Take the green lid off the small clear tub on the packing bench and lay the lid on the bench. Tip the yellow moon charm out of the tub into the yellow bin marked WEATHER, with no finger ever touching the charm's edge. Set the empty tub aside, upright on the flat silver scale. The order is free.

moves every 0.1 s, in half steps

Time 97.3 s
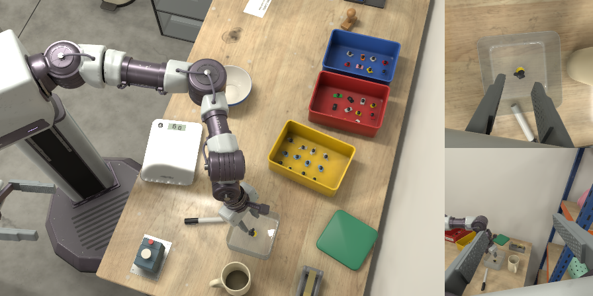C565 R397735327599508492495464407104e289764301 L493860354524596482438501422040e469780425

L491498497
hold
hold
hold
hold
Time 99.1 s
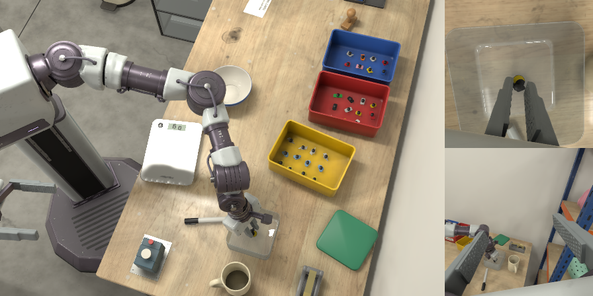C565 R397735328599508492495464407104e289764301 L495876352523595481439500421018e467788421

L498512501
L498506501
hold
hold
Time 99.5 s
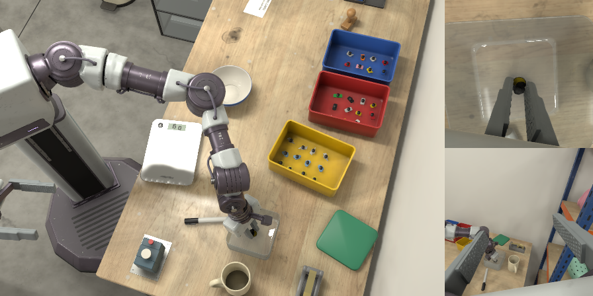C565 R397735328599508492495464407104e289764301 L496878351524595481439500421018e467789421

hold
hold
hold
hold
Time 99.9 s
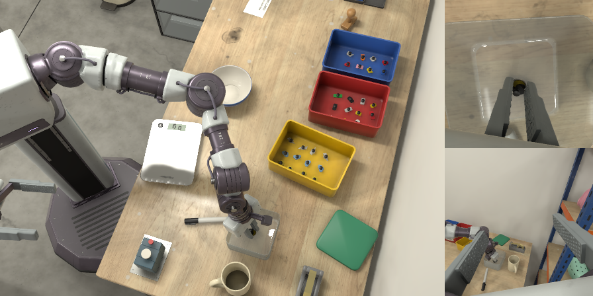C565 R397735328599508492495464407104e289764301 L496878351524595481439500421018e467789421

hold
hold
L497494502
L495490503
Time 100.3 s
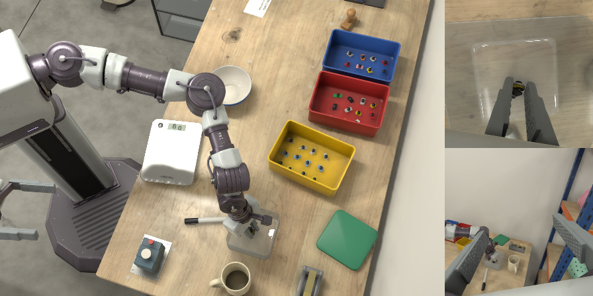C565 R397735328599508492495464407104e289764301 L495878352524595481439500421018e467789421

L493486505501500502500
L490484507504502502500
L482486517508508509500
L475490524513514515500
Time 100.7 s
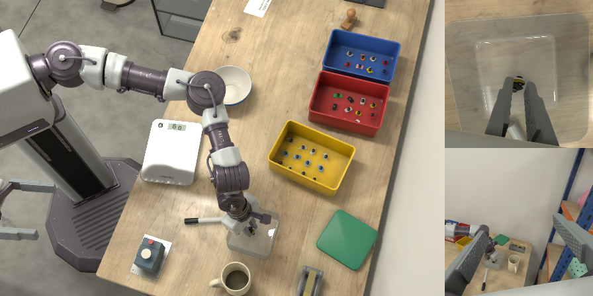C565 R397735328599508492495464407104e289764301 L494876353521596483437500423018e467787421

L476494526514514517500
L480496521515512514500
L489498512
L493498505
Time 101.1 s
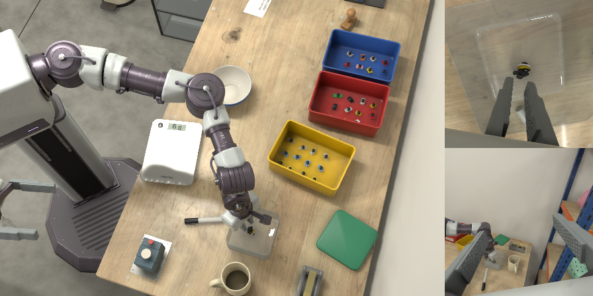C565 R397735328599508492495464407104e289764301 L491875357510599490431500428018e467786418

hold
hold
hold
L497502502500500500497
L497508499
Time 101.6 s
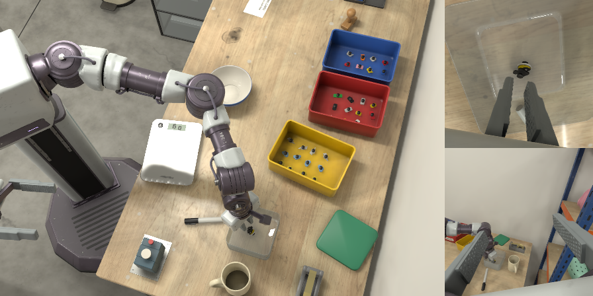C565 R397735328599508492495464407104e289764301 L490875357510599491431500428016e467786418

L497514499
L498516501
L498514501
L498510501
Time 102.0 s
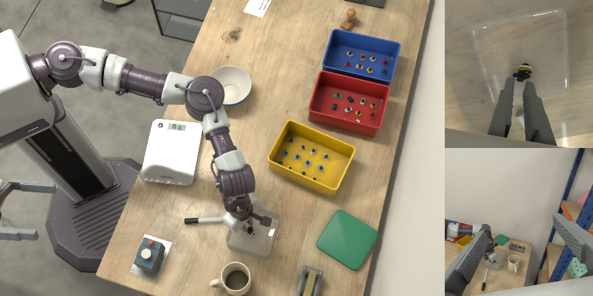C565 R397735327599508492495464407104e289764301 L491879357510599491431500428015e466788418

L497506499
L498504501
hold
hold
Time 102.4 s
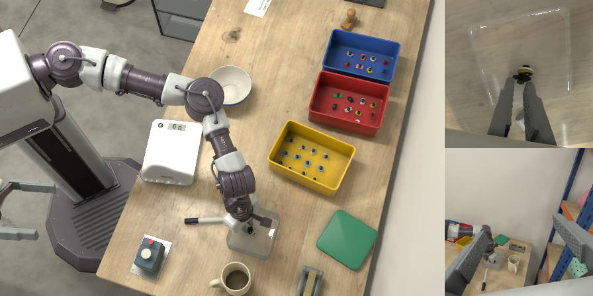C565 R397735328599508492495464407104e289764301 L491880357510599491431500428015e466788417

hold
L497496499498500501485
hold
hold
L497498502
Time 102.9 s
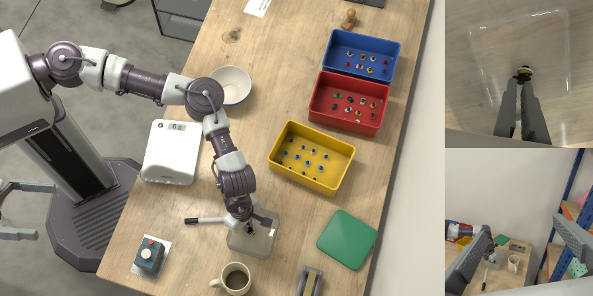C565 R397735328599508492495464407104e289764301 L491880357509599490431499428008e466788417

hold
hold
L497496502
L497492502
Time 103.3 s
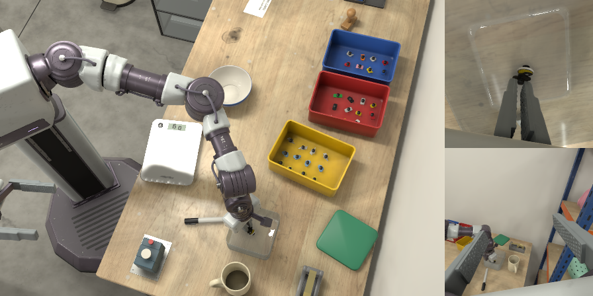C565 R397735328599508492495464407104e289764301 L491880357509599490431499428008e466788418

L498484501
L498474501
L496470501
L496472501
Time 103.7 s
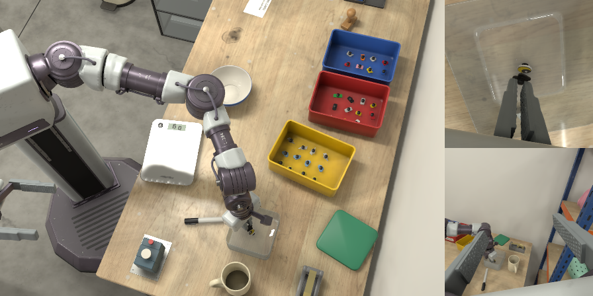C565 R397735328599508492495464407104e289764301 L491876357510599490431499428008e467786418

L496480501
L497490502
hold
hold
L504498495
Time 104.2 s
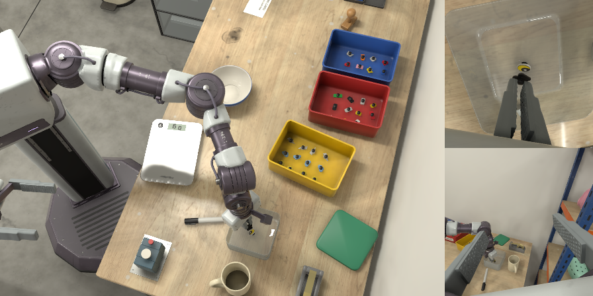C565 R397735327599508492495464407104e289764301 L491874357509599490431499428008e467785419

L511496485502502499500
L522496475502504499500
L529498468502506499500
L531502464502506499500
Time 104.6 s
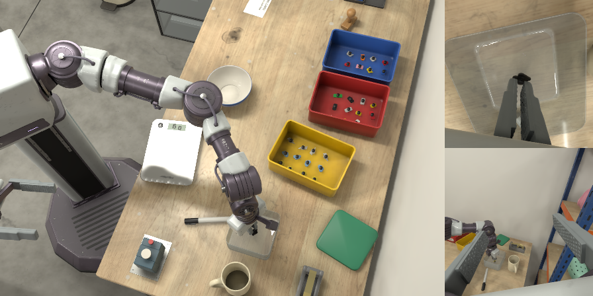C565 R397735328599508492495464407104e289764301 L495874352509599491429500430008e465785411

L529504468502506499500
L521510478
L511518488
L504520495
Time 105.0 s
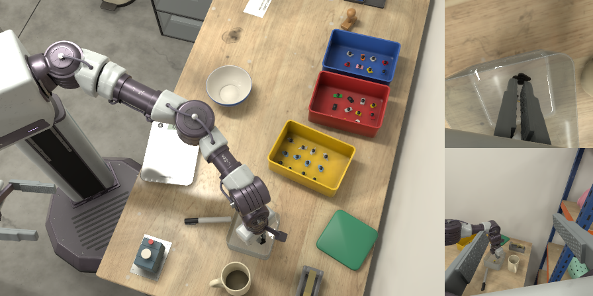C565 R397735327599508492495464407104e289764301 L500877347509599491427500432008e461786399

L498518501
L497512502
L496506501
hold
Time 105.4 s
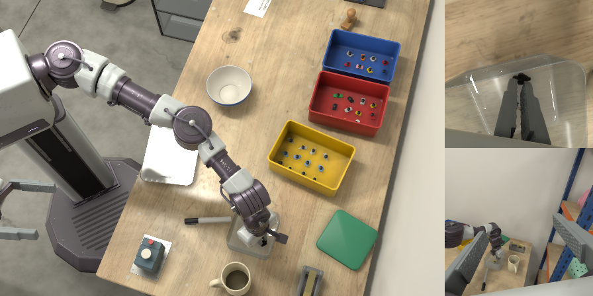C565 R397735328599508492495464407104e289764301 L501880347509599491427501432008e459788397

hold
hold
hold
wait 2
L493496507
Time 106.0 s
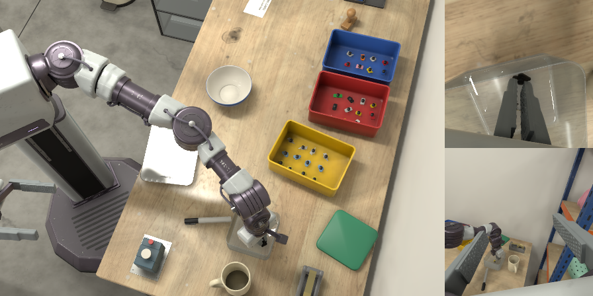C565 R397735328599508492495464407104e289764301 L501880346509599491427501432008e459788397

hold
hold
hold
hold
L494498502500500500510
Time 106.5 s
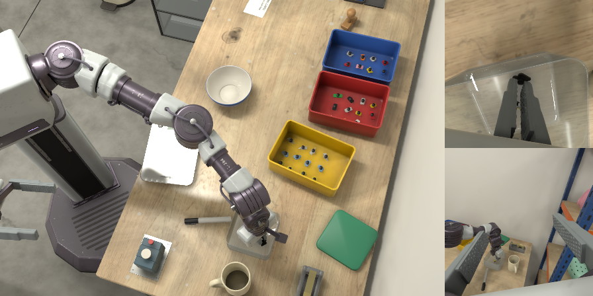C565 R397735328599508492495464407104e289764301 L501880347509599491427501432008e460788398

L494496502500500500509
hold
L497496502
hold
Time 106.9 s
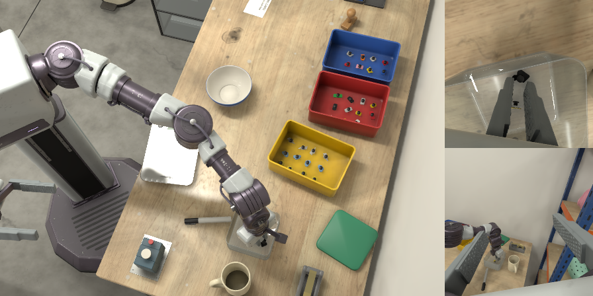C565 R397735328599508492495464407104e289764301 L501880347509599491427501431017e460788398

hold
hold
L496498501499494498500
L497496499498488497500
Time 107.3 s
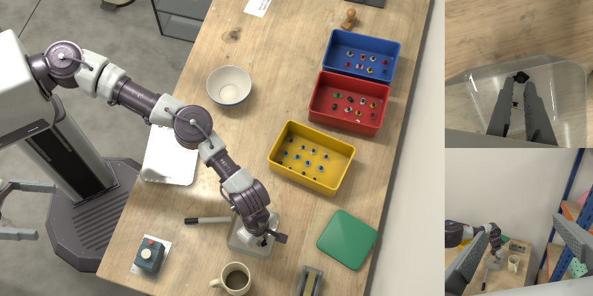C565 R397735327599508492495464407104e289764301 L501880346510599491429501430017e460788398

L500496500495480493500
L503494498493472490500
L503496498492468488500
L502498496490468490500
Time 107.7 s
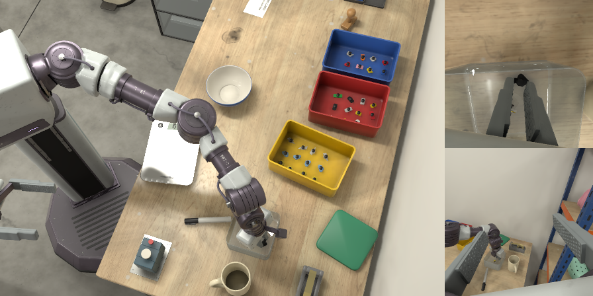C565 R397735328599508492495464407104e289764301 L502880346518598490444501417017e461789402

L505498497490466490500
L504500495493468490500
L502498496494474492500
L499498498495482493500
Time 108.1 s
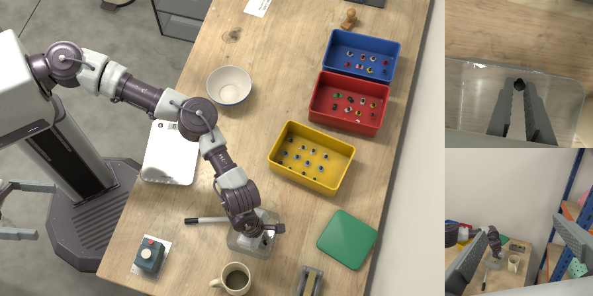C565 R397735327599508492495464407104e289764301 L503880344526596489462500407017e462791405

hold
hold
hold
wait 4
L497498499
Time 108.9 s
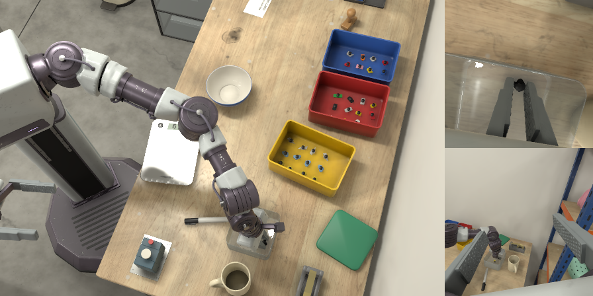C565 R397735328599508492495464407104e289764301 L504880345527596489464500407017e462791405

hold
hold
hold
L497496502500500500483
hold
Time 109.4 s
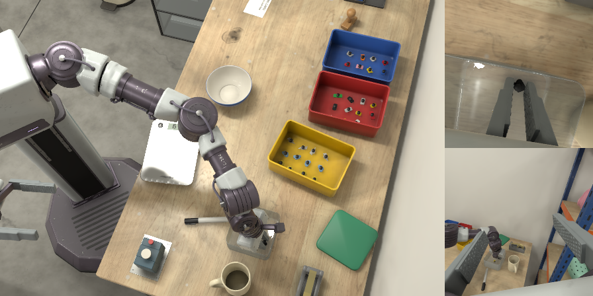C565 R397735328599508492495464407104e289764301 L504880344527596489464500407016e462791405

hold
hold
hold
hold
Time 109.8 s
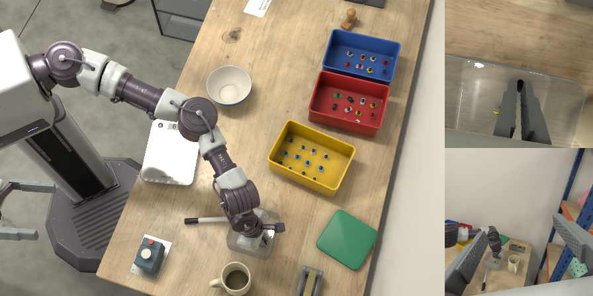C565 R397735328599508492495464407104e289764301 L504880344527596489464500407008e462791405

L496494501
L496488501
L497466502
L497440502
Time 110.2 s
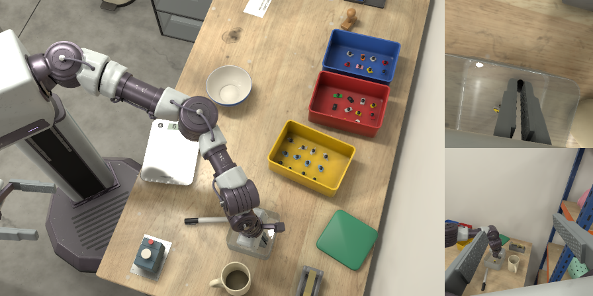C565 R397735327599508492495464407104e289764301 L504878344527596489464500407008e462790405

L502418503499500498500
L512408507499502498500
L535418515498504494500
L560444524495508489500
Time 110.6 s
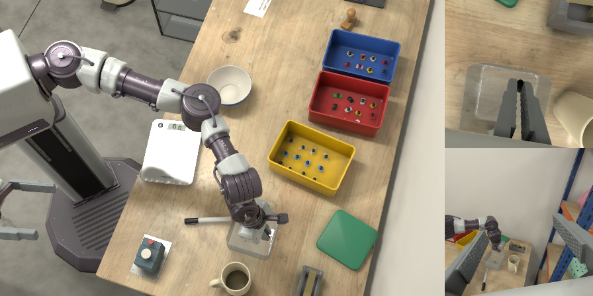C565 R397735328599508492495464407104e289764301 L507861346529595488463499407008e465782409

L586470533491512484500
L605486540490514482500
L610496543489516481500
L609506542490516478500
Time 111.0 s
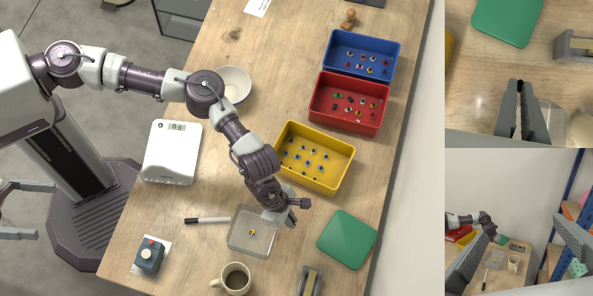C565 R397735328599508492495464407104e289764301 L527858353537590480454499411008e468780418

L595522536490514478500
L574546527490512482500
L551570518493510486500
L531582510494508487500
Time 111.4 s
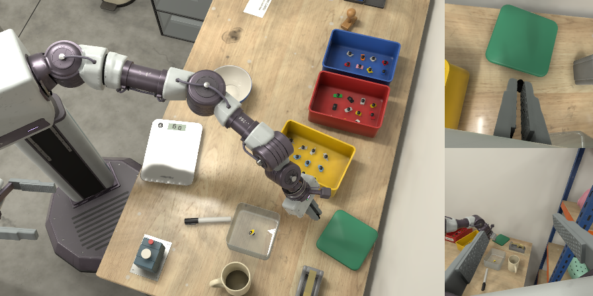C565 R397735328599508492495464407104e289764301 L544866359545584471447499416008e467787420

L516576509496506491500
L505556504497504495500
L499532503
L496514501499500498500
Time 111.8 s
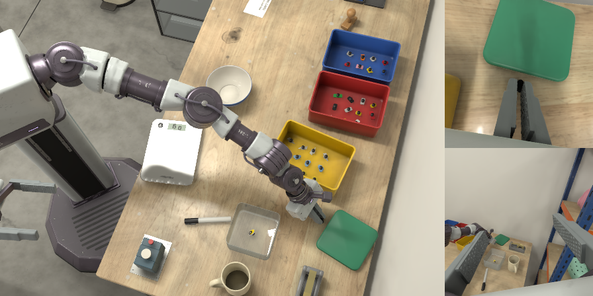C565 R397735328599508492495464407104e289764301 L547879360548582468444500417008e464795415

L492506503
hold
hold
hold
hold
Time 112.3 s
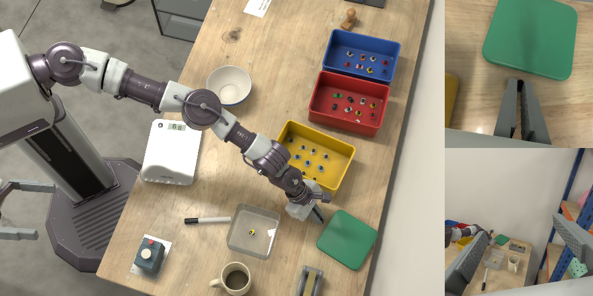C565 R397735328599508492495464407104e289764301 L547880360548581467444500417008e463796414

L494496502500500500511
hold
hold
hold
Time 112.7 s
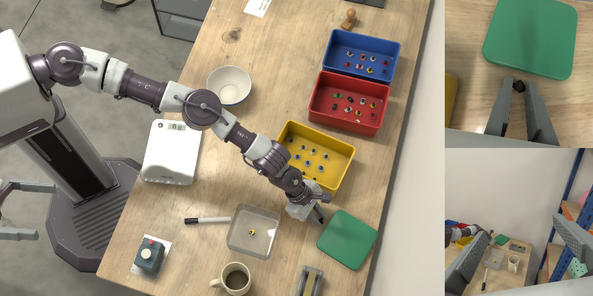C565 R397735328599508492495464407104e289764301 L547880360548582468444500417019e463796414

hold
L495486503
L495472503
L494448502
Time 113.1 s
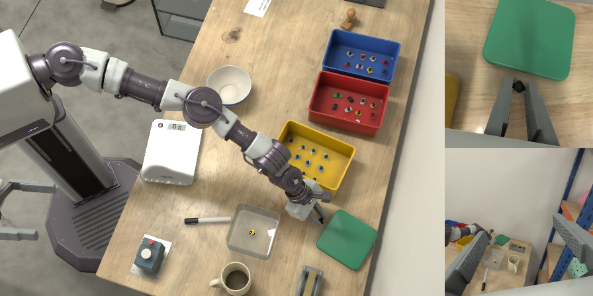C565 R397735327599508492495464407104e289764301 L547878360548581468444500417019e464794416

L490432500
L478422493500494500500e516452530
L463424484499488498500e516456523
L441436477499480498500
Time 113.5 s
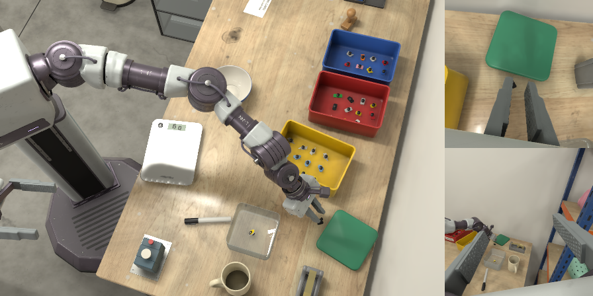C565 R397735328599508492495464407104e289764301 L543864358550581469447500415019e468785424

L419452478501476497500
L402472495502478499500
L390486513500482500500
L385502538500488500500
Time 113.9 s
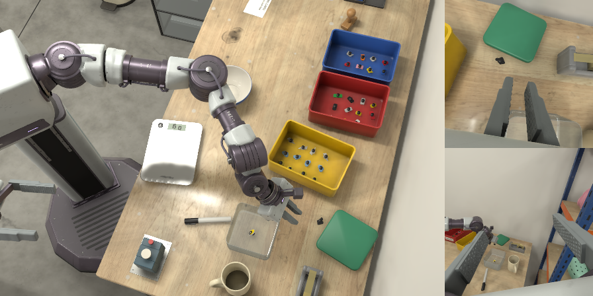C565 R397735327599508492495464407104e289764301 L525857356555580477461500408019e469782431

L383510549500492500500
L391512550500494500500
L401512543500494500500
L425510532
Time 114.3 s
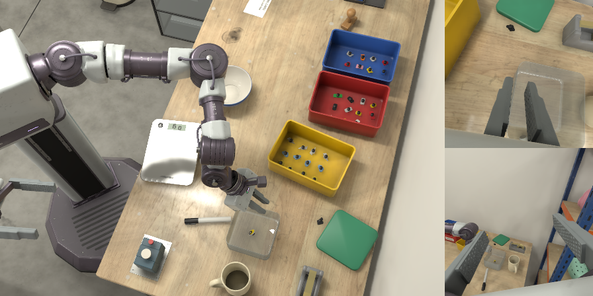C565 R397735328599508492495464407104e289764301 L504859365557580479465500406019e469783439

L450508520501496502500
L475504510
hold
hold
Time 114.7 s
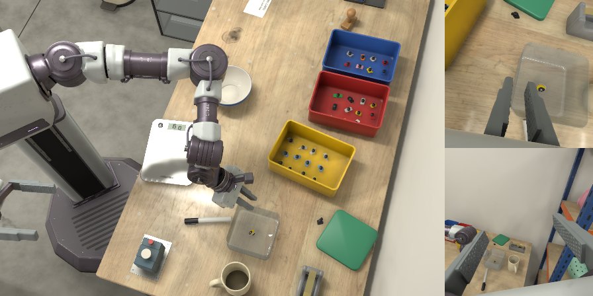C565 R397735327599508492495464407104e289764301 L497860368557580480467500406019e469784439

hold
hold
L502506499500500500521
L509516496501500502500
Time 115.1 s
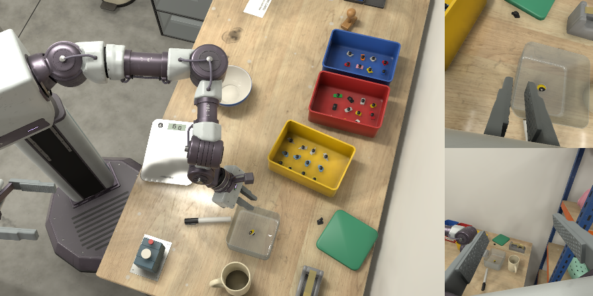C565 R397735328599508492495464407104e289764301 L498861368557580480467500406020e469784439

L520530494
L528538491501500502500
L528540491
L524536493
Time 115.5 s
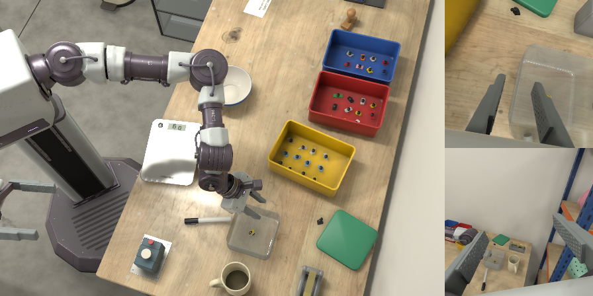C565 R397735327599508492495464407104e289764301 L503868366555581481467501406040e469787437

L518526495
L509516496
L502506499
hold
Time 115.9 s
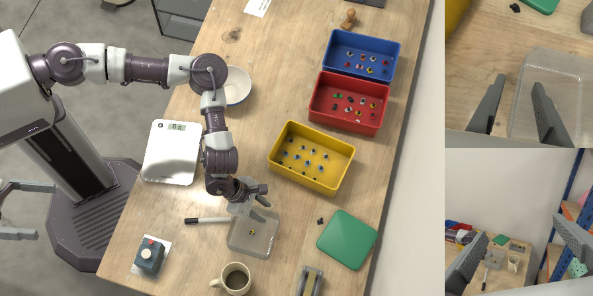C565 R397735328599508492495464407104e289764301 L506873365555581481467501406040e468789436

L498496501
hold
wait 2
L498498501500500500460
hold
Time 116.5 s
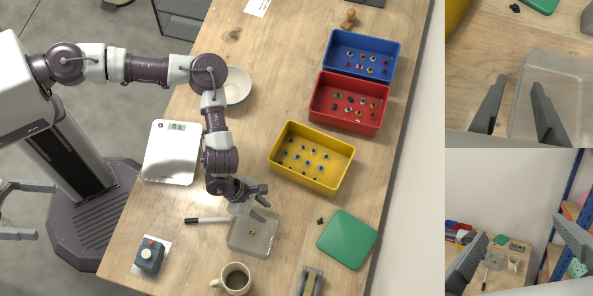C565 R397735328599508492495464407104e289764301 L506873365555581481467500406034e468789436

hold
hold
hold
hold
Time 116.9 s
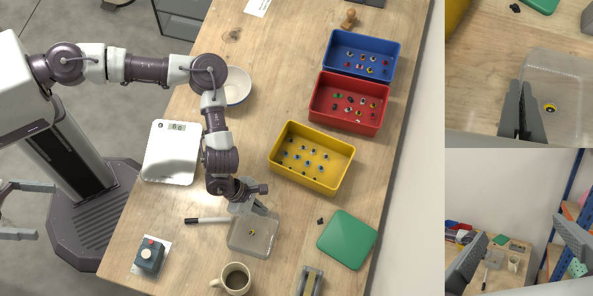C565 R397735328599508492495464407104e289764301 L506873365555581481467500406003e468789436

hold
hold
L497494502
L497480502
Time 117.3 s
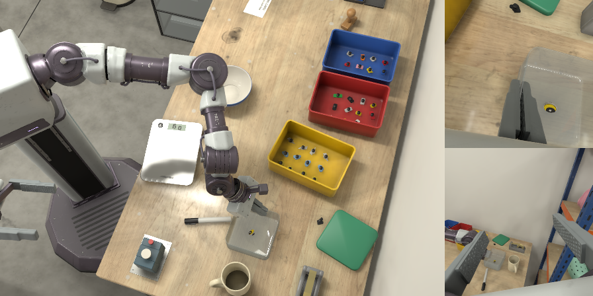C565 R397735328599508492495464407104e289764301 L506872365555581481467501406002e468789436

L498462501
L505436507503500501500
L512414518508502502500
L528398534514506503500e506452508
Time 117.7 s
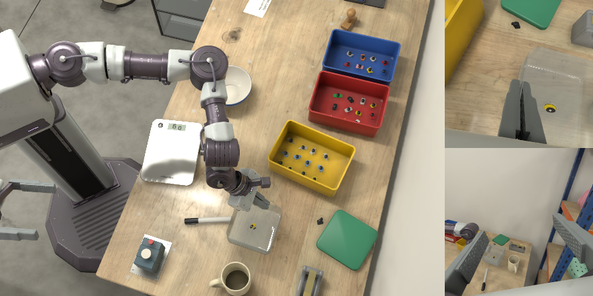C565 R397735327599508492495464407104e289764301 L508859367555582483465503406002e469784438

L542394547521508502500e507446507
L556402561526510502500e503452505
Re503508501 L567416570533512502500e503448498
Re501506502 L579432577537514501500e502444492
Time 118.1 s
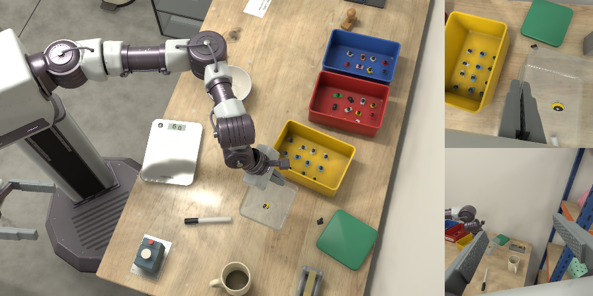C565 R397735328599508492495464407104e289764301 L521841379552585494457520412002e470773440

L587444581540516499500e501450480
L592450585542518498500e500464476
L595454585544518497500
L594458581545520496500
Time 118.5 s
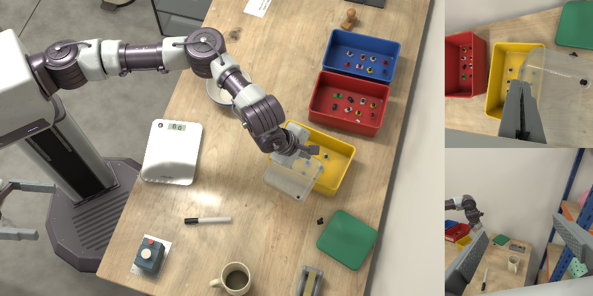C565 R397735328599508492495464407104e289764301 L540832396552584513447544428002e470765437

L593462575547520494500
L586468562549520490500
L583472554550520488500
L578472546547520487500
